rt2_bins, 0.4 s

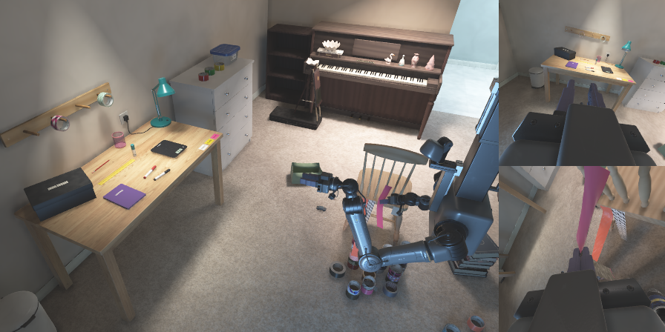R 298 -432 550, 71 -31 -63, -65 -63 -42, 5. L 700 246 1115, 100 1 -7, 1 -100 0, 28. Base. Camera 446 1464 2077, 32 -74 -59, -92 -40 0

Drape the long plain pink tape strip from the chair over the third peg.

0 179 136 180 142 89 122 254 128 128 128 128 128 128 178 128 128 128
